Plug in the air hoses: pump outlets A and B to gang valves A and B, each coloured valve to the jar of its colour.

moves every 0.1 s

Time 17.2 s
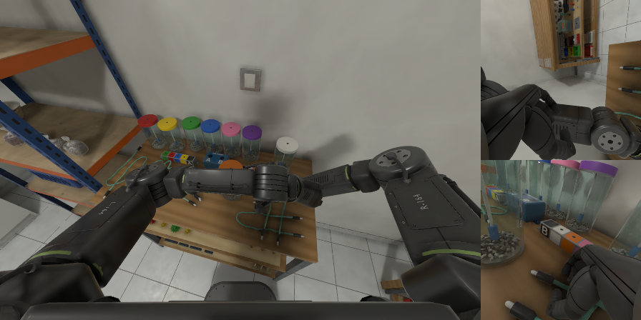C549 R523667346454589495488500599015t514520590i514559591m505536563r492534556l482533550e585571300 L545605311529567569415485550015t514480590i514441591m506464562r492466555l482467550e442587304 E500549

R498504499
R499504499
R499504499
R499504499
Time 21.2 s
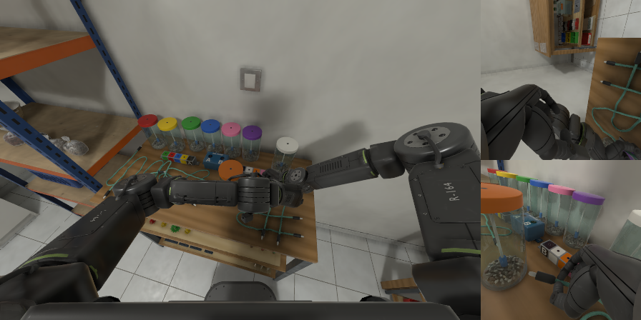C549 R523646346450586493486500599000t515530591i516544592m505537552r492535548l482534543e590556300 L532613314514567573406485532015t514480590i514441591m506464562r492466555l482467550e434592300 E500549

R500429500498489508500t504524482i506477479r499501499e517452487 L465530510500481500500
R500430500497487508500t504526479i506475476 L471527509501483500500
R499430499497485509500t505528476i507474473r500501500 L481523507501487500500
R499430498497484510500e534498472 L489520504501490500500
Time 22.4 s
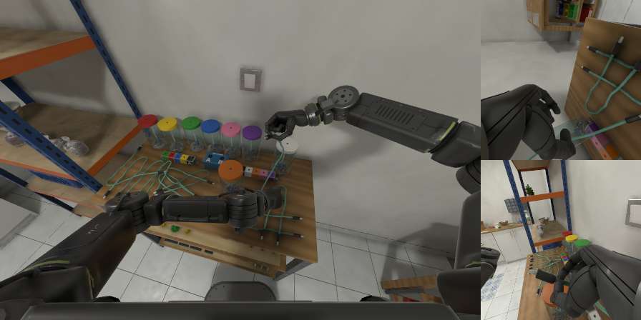C549 R521577340441563450431494572000t515531590i516545592m505538552r492536547l482535542e607551286 L521625318497567574402485510015t514480590i514441591m506464562r492466555l482467550e427601292 E500549

R492438479495478506500e485505516
R490440475495479503500e484494515
R488449472494482499500
R487461472494486495500
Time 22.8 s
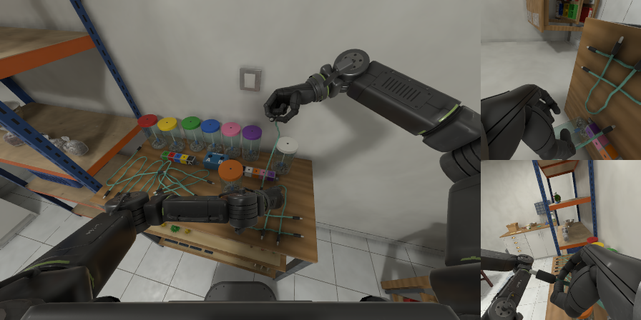C549 R518558332453558434417496555000t515531590i516545592m505538552r492536547l482535542e602550290 L521625318497567574402485510015t514480590i514441591m506464562r492466555l482467550e427601292 E500549

R488477474
R490490478
R494497485
R497499492t505526478i507474475
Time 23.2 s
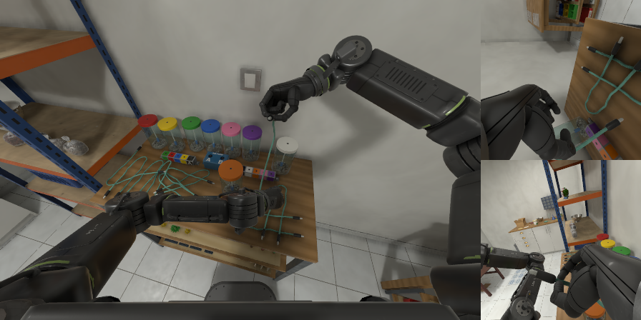C549 R515554325459558430414500551000t515531590i516545592m505538552r492536547l482535542e602547291 L521624318497567574402485510015t514480590i514441591m506464562r492466555l482467550e427601293 E500549

Rt504523483i506477480r499501499l500501500
Rt503519487i505480484m500501499r499501498l500501499
Rt502515491i504484489
Rt502515491
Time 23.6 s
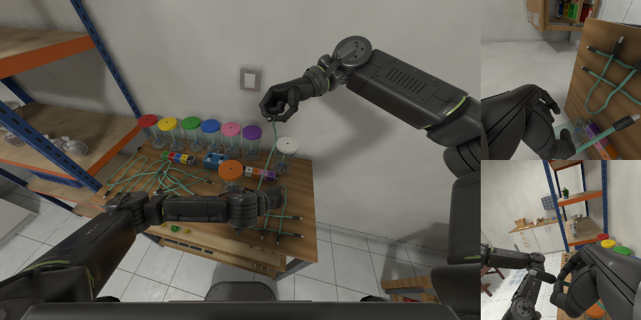C549 R515554325458558430414500551000t515530591i516544592m505539551r491537546l481536541e602547291 L521625318497567574402485510015t514480590i514441591m506464562r492466555l482467550e427601292 E500549

Rm500500501r500500501l500499501
hold
R498500498
hold
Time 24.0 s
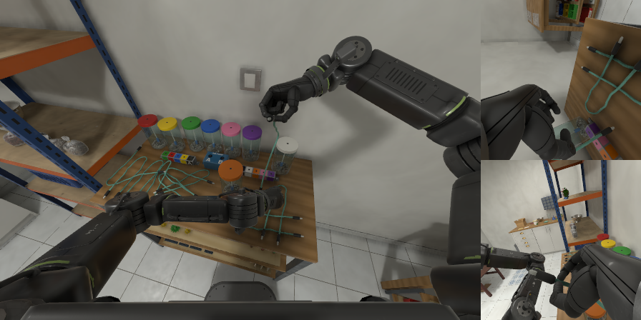C549 R515554325458558430414500551000t515530591i516544592m505538552r491536547l481535542e602547291 L521625318497567574402485510015t514480590i514441591m506464562r492466555l482467550e427601293 E500549

hold
hold
hold
hold
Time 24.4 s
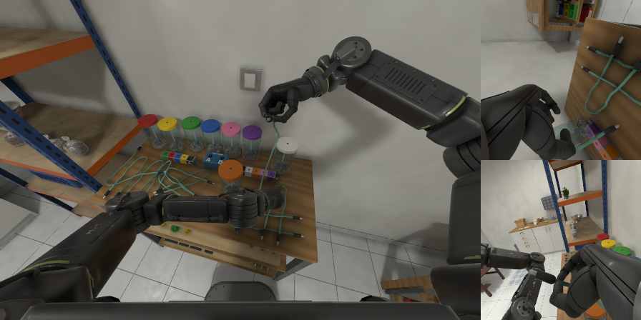C549 R515554325458558430414500551000t515530591i516544592m505538552r491536547l481535542e602547291 L521625318497567574402485510015t514480590i514441591m506464562r492466555l482467550e427601293 E500549

hold
hold
hold
hold
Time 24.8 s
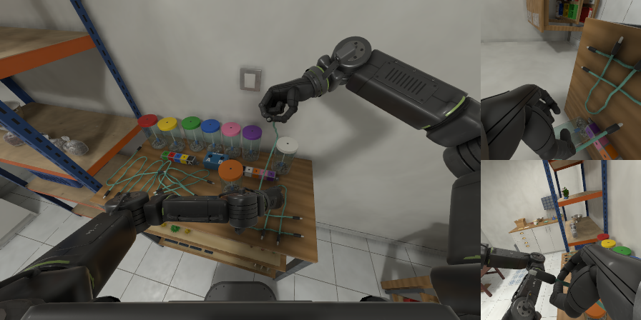C549 R515554325458558430414500551000t515530591i516544592m505538552r491536547l481535542e602547291 L521625318497567574402485510015t514480590i514441591m506464562r492466555l482467550e427601293 E500549

hold
hold
hold
hold
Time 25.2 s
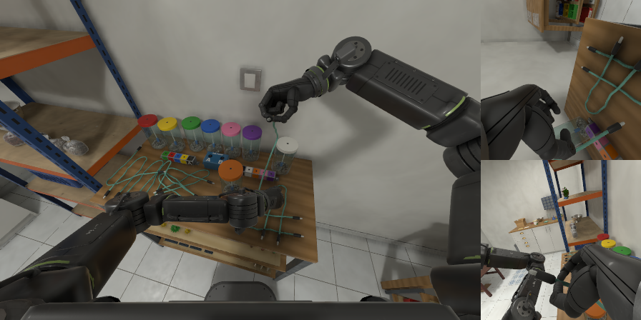C549 R515554325458558430414500551000t515530591i516544592m505538552r491536547l481535542e602547291 L521625318497567574402485510015t514480590i514441591m506464562r492466555l482467550e427601293 E500549

hold
hold
hold
hold
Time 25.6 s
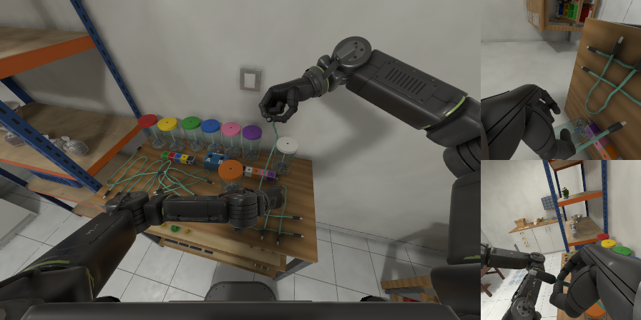C549 R515554325458558430414500551000t515530591i516544592m505538552r491536547l481535542e602547291 L521625318497567574402485510015t514480590i514441591m506464562r492466555l482467550e427601293 E500549

hold
hold
hold
hold
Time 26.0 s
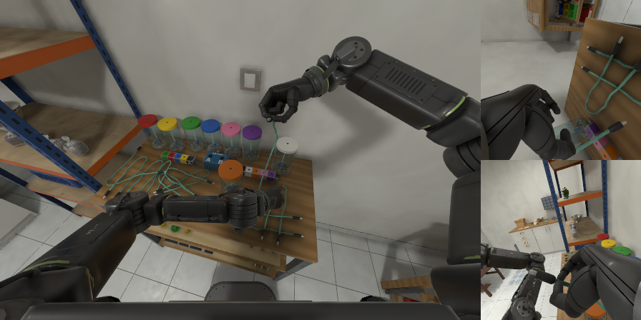C549 R515554325458558430414500551000t515530591i516544592m505538552r491536547l481535542e602547291 L521625318497567574402485510015t514480590i514441591m506464562r492466555l482467550e427601293 E500549

hold
hold
hold
hold
hold
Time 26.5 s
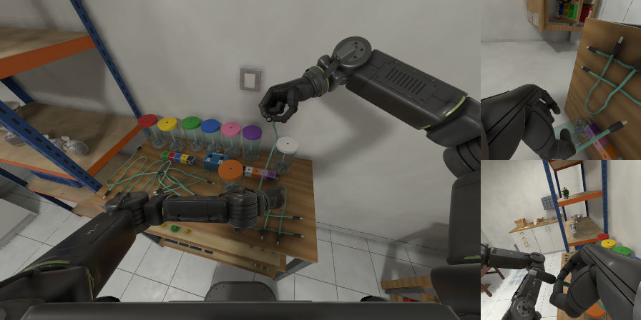C549 R515554325458558430414500551000t515530591i516544592m505538552r491536547l481535542e602547291 L521625318497567574402485510015t514480590i514441591m506464562r492466555l482467550e427601293 E500549

L499504501500497501500
L499509503499495503500
L499515505497492505500
L499519507496490506500
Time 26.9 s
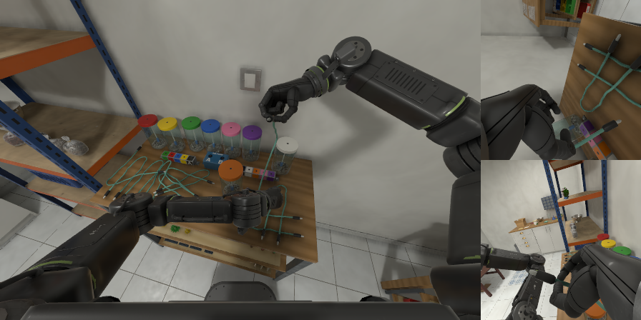C549 R515554325458558430414500551000t515530591i516544592m505538552r491536547l481535542e602547291 L521627320492568573402482505015t514480590i514441591m506464562r492466555l482467550e429602292 E500549

L499522510495489506500
L498523512495489507500
L497522514496490506500
L496520515497491505500
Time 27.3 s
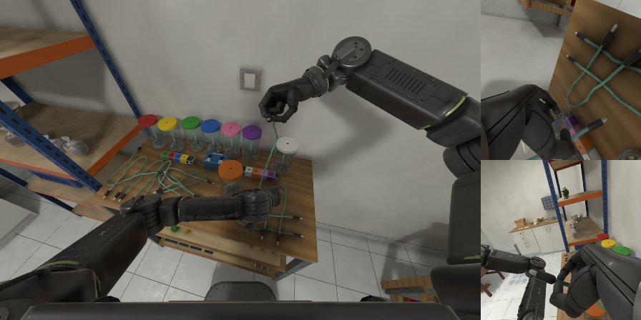C549 R515554325458558430414500551000t515530591i516544592m505538552r491536547l481535542e602547291 L520636324475571566404474492015t514480590i514441591m506464562r492466555l482467550e434604292 E500549

L496516515498494504500
L496512512498496503500
L497507508
L498503503
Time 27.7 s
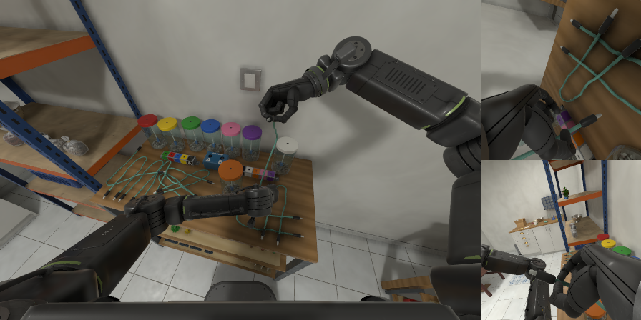C549 R515554325458558430414500551000t515530591i516544592m505538552r491536547l481535542e602547291 L519640328470571563405470488015t514480590i514441591m506464562r492466555l482467550e437604292 E500549

R499499498
hold
hold
L494510501503500498500t501499500i500501500
L489520505505501497500t501495500i500504500
